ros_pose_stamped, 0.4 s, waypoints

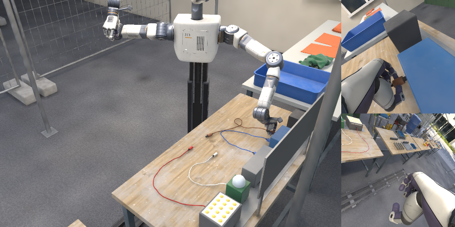R 318 -461 528, 0 0 -100, 100 0 0, 20, tips 17 22 106, 17 71 108, 6 44 75, -10 40 66, -22 39 59. L 453 518 37, 7 15 -99, 88 -48 0, 4, tips 17 -33 106, 18 -60 108, 7 -45 63, -10 -42 56, -22 -41 51. Base. Camera 1982 254 1221, -80 -19 -57, -20 98 -3
right_pose: {position: {x: 0.3181, y: -0.4607, z: 0.5282}, orientation: {x: 0.707, y: 0.707, z: 0.000, w: 0.000}}
right_gripper: {position: 0.0202}
right_thumb: {thumb_x: 0.0167, thumb_y: 0.0222, thumb_z: 0.1061}
right_index: {index_x: 0.0171, index_y: 0.0711, index_z: 0.1076}
right_middle: {middle_x: 0.0061, middle_y: 0.0437, middle_z: 0.0746}
right_ring: {ring_x: -0.0099, ring_y: 0.0405, ring_z: 0.0662}
right_little: {little_x: -0.0217, little_y: 0.0391, little_z: 0.0591}
left_pose: {position: {x: 0.4532, y: 0.5177, z: 0.0375}, orientation: {x: -0.856, y: -0.510, z: -0.070, w: 0.044}}
left_gripper: {position: 0.0044}
left_thumb: {thumb_x: 0.0174, thumb_y: -0.0330, thumb_z: 0.1056}
left_index: {index_x: 0.0182, index_y: -0.0602, index_z: 0.1077}
left_middle: {middle_x: 0.0066, middle_y: -0.0445, middle_z: 0.0630}
left_ring: {ring_x: -0.0097, ring_y: -0.0420, ring_z: 0.0562}
left_little: {little_x: -0.0218, little_y: -0.0414, little_z: 0.0513}
base: {forward: 0.0000, left: 0.0000, turn_left: 0.000}

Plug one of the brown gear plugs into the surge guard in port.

right_pose: {position: {x: 0.3180, y: -0.4606, z: 0.5282}, orientation: {x: 0.707, y: 0.707, z: 0.000, w: 0.000}}
right_thumb: {thumb_x: 0.0172, thumb_y: 0.0223, thumb_z: 0.1060}
right_index: {index_x: 0.0171, index_y: 0.0712, index_z: 0.1077}
right_middle: {middle_x: 0.0061, middle_y: 0.0437, middle_z: 0.0747}
right_ring: {ring_x: -0.0099, ring_y: 0.0405, ring_z: 0.0664}
right_little: {little_x: -0.0215, little_y: 0.0391, little_z: 0.0591}
left_pose: {position: {x: 0.4557, y: 0.5221, z: 0.0375}, orientation: {x: -0.856, y: -0.510, z: -0.071, w: 0.045}}
left_gripper: {position: 0.0000}
left_thumb: {thumb_x: 0.0207, thumb_y: -0.0578, thumb_z: 0.0902}
left_index: {index_x: 0.0243, index_y: -0.0344, index_z: 0.0890}
left_middle: {middle_x: 0.0066, middle_y: -0.0446, middle_z: 0.0630}
left_ring: {ring_x: -0.0098, ring_y: -0.0421, ring_z: 0.0558}
left_little: {little_x: -0.0213, little_y: -0.0407, little_z: 0.0515}
base: {forward: 0.0002, left: -0.0001, turn_left: 0.000}
